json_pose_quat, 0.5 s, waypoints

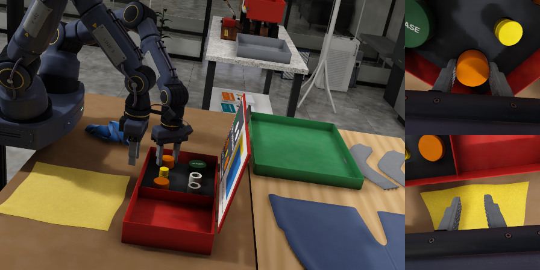R 439 -324 968, 0 0 -100, -1 -100 0, 35. L 514 -111 866, 0 0 -100, -81 -59 0, 47. Base. Camera 629 -1510 1573, -1 92 -39, 99 7 13
{"right": {"position": [0.439, -0.324, 0.968], "rotation": [0.002, 1.000, -0.006, 0.000], "gripper": 0.035}, "left": {"position": [0.514, -0.111, 0.866], "rotation": [0.001, -0.892, 0.453, -0.001], "gripper": 0.047}, "base": [0.000, 0.000, 0.000]}

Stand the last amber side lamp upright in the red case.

{"left": {"position": [0.513, -0.110, 0.857], "gripper": 0.037}}
